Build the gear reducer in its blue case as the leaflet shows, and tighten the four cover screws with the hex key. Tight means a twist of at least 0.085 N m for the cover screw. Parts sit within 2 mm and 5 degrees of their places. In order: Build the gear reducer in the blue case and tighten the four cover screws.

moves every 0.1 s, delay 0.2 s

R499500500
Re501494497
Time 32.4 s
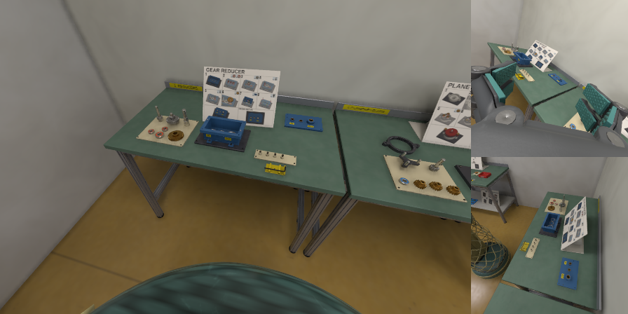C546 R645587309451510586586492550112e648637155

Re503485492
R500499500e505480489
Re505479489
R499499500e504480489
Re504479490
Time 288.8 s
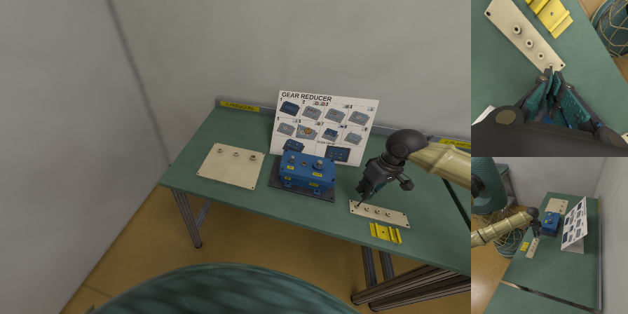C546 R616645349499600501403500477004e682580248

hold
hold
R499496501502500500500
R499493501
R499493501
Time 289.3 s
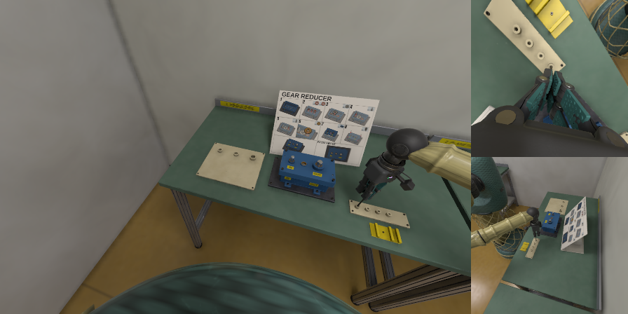C546 R616645349499600500403499477004e682580247

hold
hold
hold
R499500501
R499502502
R499505502
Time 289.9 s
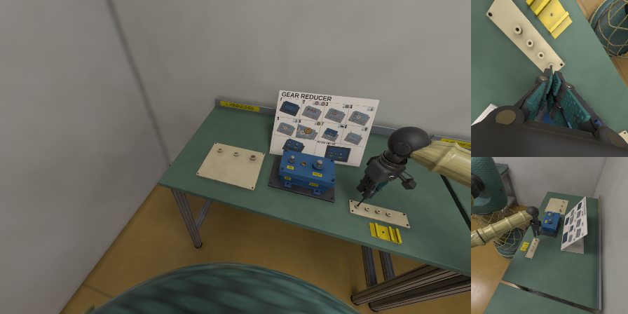C546 R615643349499600501403499477004e682579247

R499506502
R499506502
R499505502
R499500501501500500500
hold
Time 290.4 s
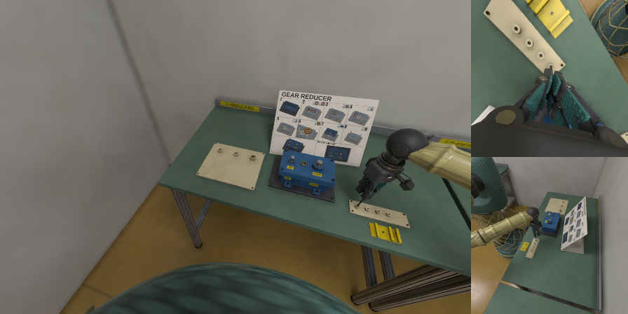C546 R615645349499600501403499477004e682580248

hold
hold
hold
hold
R499496501502500500500
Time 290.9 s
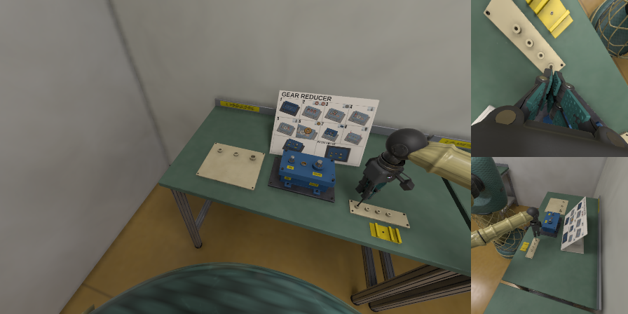C546 R615645349499600501403499477004e682579248

R499493501
R499493501
hold
hold
hold
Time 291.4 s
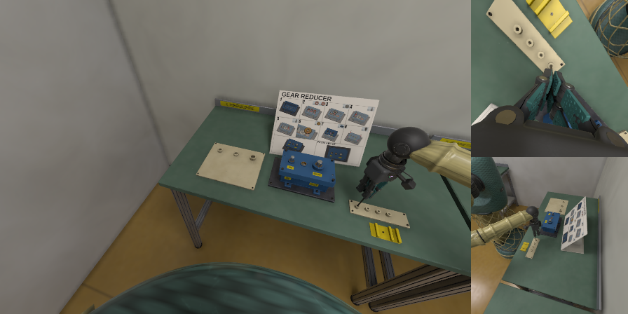C546 R615643349499600501403500477004e682579247

R499491502
R499481501
R499465500
R499452499
R496445502e499488506
R490448507
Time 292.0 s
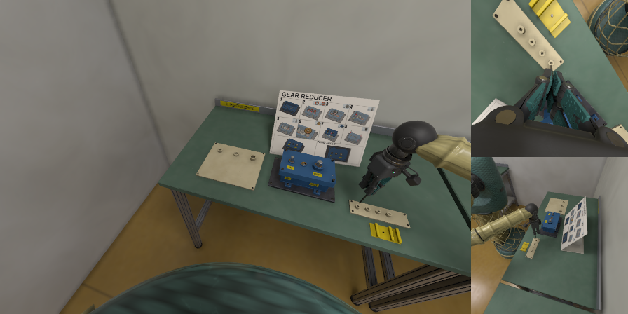C546 R615636349499600503403500477004e683576246

R478463519
R467479531499500500500
R460491537
R458496538e480497555
R458498537e478499553
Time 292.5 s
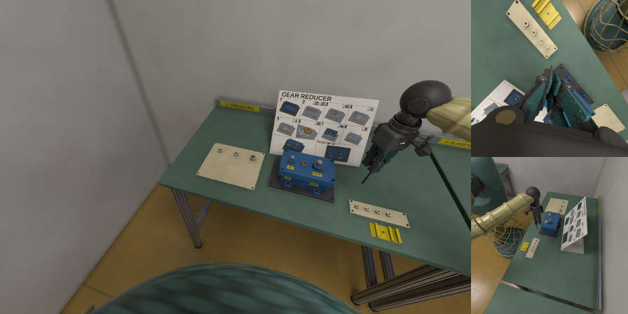C546 R607613356499600502403500477004e679570259

R458499537e475498552
R458499538e474497549
R458499538e472496547
R458499537e470496545
R459499537e468498544
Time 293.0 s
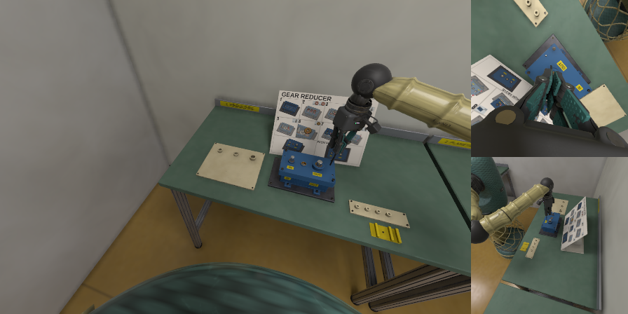C546 R585612376499600501403499477004e667568287

R459498537e466499543
R459499537501499500500e464498541
R462505533e466502536
R468510529
R480516519
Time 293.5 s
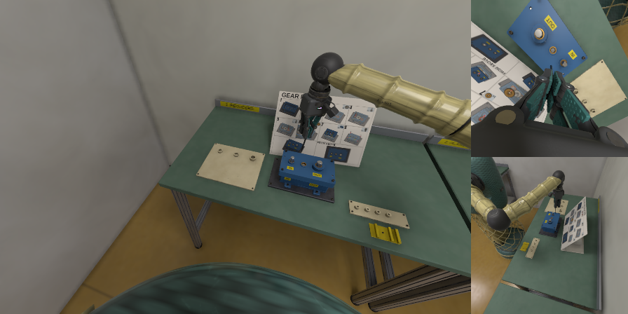C546 R563612396499600501403499476004e649566311

R491519509
R498512503
hold
R500500499
hold
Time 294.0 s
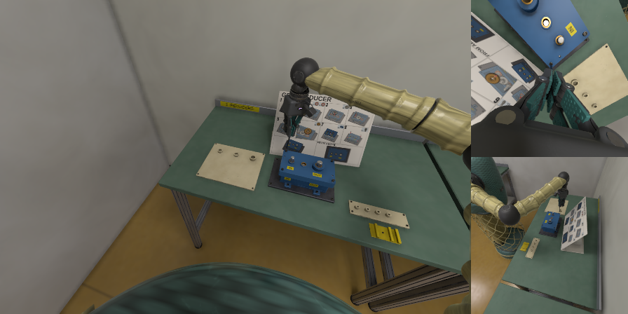C546 R553620405499600502403500476004e640570320

hold
hold
R501500500
R501500500
hold
hold
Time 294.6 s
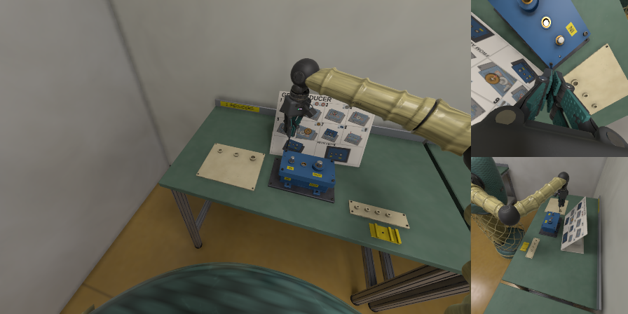C546 R553620405499600502403499476004e641570320

R499504499500502500500
R499508499499504500500
R499509500499502499500
R500508501498503499500
R502505501499521500500
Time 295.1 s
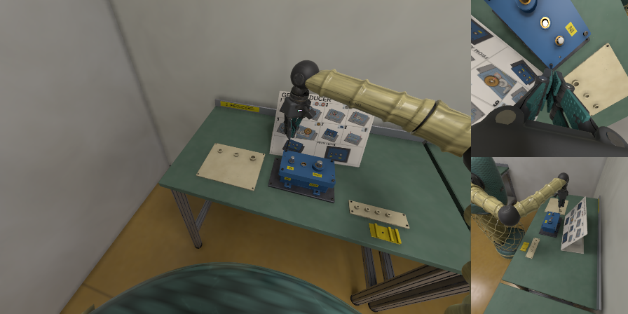C546 R553622405499600501402499479004e641571320

R505503500500541500500e502501498
R506501498500550499500e503500497
R506501497500552499500e504501497
R505501496499551499500e504499496
R505501495499551500500e504498496
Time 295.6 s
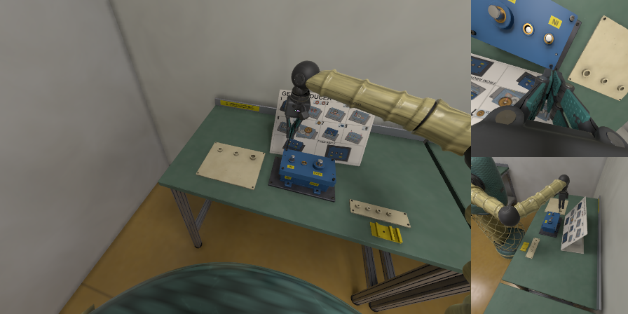C546 R555622405499600500404499529004e641569320

R504501495500550500500e504499496
R503501494500550499500e504499497
R501501494499550499500e502499498
R500501493499550499500e503498497
R499501493500550500500e502500498
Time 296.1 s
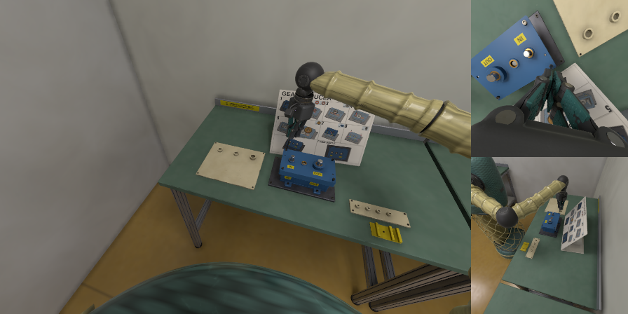C546 R557623403499600501467499595004e644570317

R499501494500550500500e502497498
R497501494499550500500e500500500
R496501495499550499500e499500501
R495501495499550499500
R494501496499550500500
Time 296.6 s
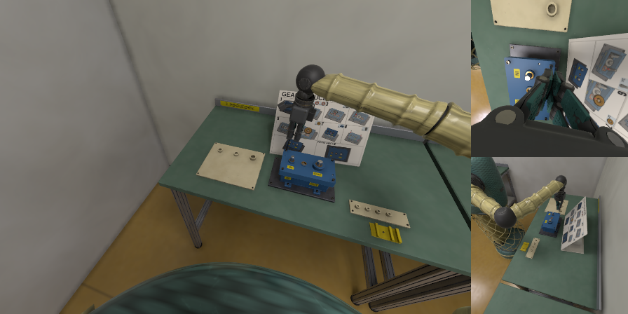C546 R557623400499600501557500582004e645569316

R494501497499549500500e497499503
R494501498499549500500e496500504
R493501499499550499500e495497504
R493501501499550499500e494496505
R494501502499550500500e494497505
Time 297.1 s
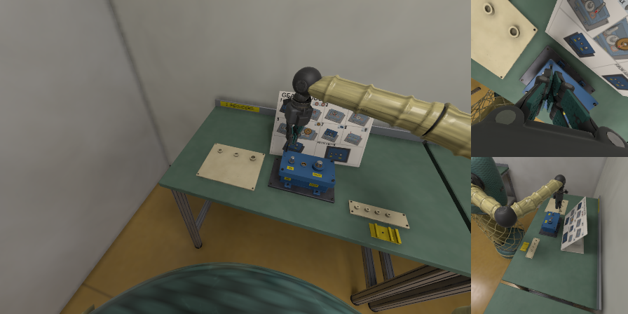C546 R554624398499600500600501503004e644569316

R494501503500551500500e496499504
R495501504500551500500e496501504
R496501505500552500500e495497504
R497501506500552500500e495497504
R498501506500552499500e495497504
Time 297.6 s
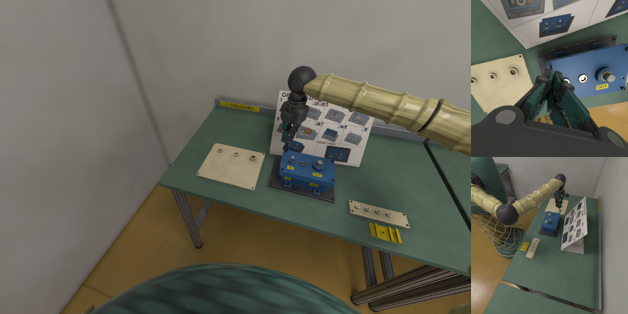C546 R551624399500600500561500421004e642567319

R500501506500552500500e496496503
R501501506500552500500e497497502
R501501504500537500500e498500502
R500501501500516499500
hold
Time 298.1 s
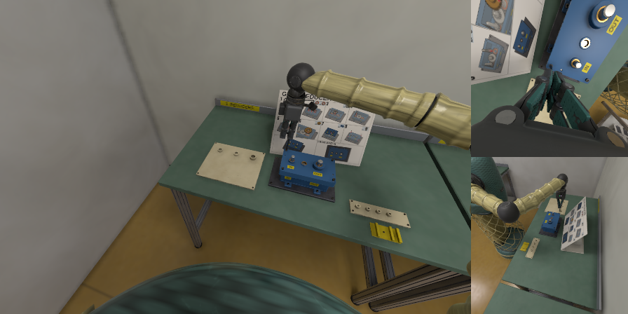C546 R551622403499600500469500405004e640564320

hold
R500497500500501500500
R500494500500499500500
R499493497499481500500
R498495495500460500500
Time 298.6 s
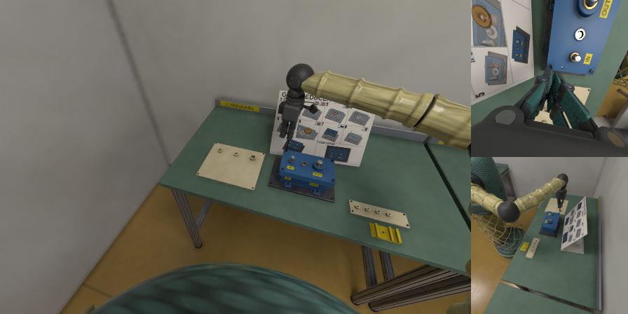C546 R551623403500600500455500411004e639564320

R499498494500449500500e503505498
R500499493500447500500e504506497
R502500494499448500500e504505497
R503499495499449500500e505504496
R503499495500448501500
